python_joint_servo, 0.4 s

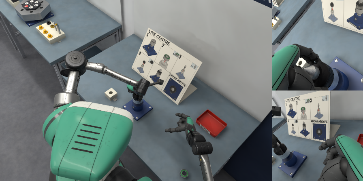R joints 52 59 -44 124 -96 43 -124, 454 -31 201, -21 79 -57, 97 25 -1, 62, tips 15 -6 124, 15 99 125, 6 44 75, -10 40 66, -21 39 59. L joints 118 50 -113 117 70 -103 132, 479 241 133, 1 -1 -100, -37 -93 0, 50, tips 13 -14 124, 24 -78 126, 6 -79 125, -11 -43 56, -22 -42 51. Torso joints 220. Base. Camera -60 -335 1170, 42 46 -78, 74 -68 0
right.servo_j([0.904, 1.027, -0.773, 2.168, -1.676, 0.753, -2.169])
right.gripper.move(0.062)
right.move_thumb(0.015, -0.006, 0.124)
right.move_index(0.015, 0.099, 0.125)
right.move_middle(0.006, 0.044, 0.075)
right.move_ring(-0.010, 0.040, 0.066)
right.move_little(-0.021, 0.039, 0.059)
left.servo_j([2.060, 0.869, -1.965, 2.038, 1.225, -1.789, 2.305])
left.gripper.move(0.050)
left.move_thumb(0.013, -0.014, 0.124)
left.move_index(0.024, -0.078, 0.126)
left.move_middle(0.006, -0.079, 0.125)
left.move_ring(-0.011, -0.043, 0.056)
left.move_little(-0.022, -0.042, 0.051)
torso.move(0.220)
base.move(0.000, 0.000, 0.000)

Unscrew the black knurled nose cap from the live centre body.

right.servo_j([0.911, 1.030, -0.788, 2.165, -1.674, 0.744, -2.171])
right.gripper.move(0.063)
right.move_ring(-0.010, 0.041, 0.066)
left.servo_j([2.096, 0.717, -2.037, 1.842, 1.484, -1.868, 2.645])
left.gripper.move(0.035)
left.move_thumb(0.017, -0.050, 0.115)
left.move_index(0.022, -0.061, 0.123)
left.move_middle(0.006, -0.062, 0.120)
torso.move(0.221)
